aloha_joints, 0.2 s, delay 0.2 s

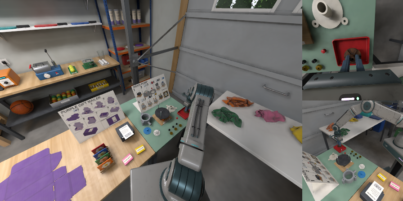R joints 34 64 4 67 -5 49 -57, 610 -342 67, 0 0 -100, 47 -88 0, 17. Torso joints 604. Base. Camera 6 135 821, 72 -13 -68, -18 -98 0
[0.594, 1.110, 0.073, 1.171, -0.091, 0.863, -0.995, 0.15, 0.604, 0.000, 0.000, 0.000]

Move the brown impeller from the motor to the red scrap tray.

[0.591, 1.116, 0.073, 1.169, -0.092, 0.858, -0.993, 0.00, 0.604, 0.000, 0.000, 0.000]
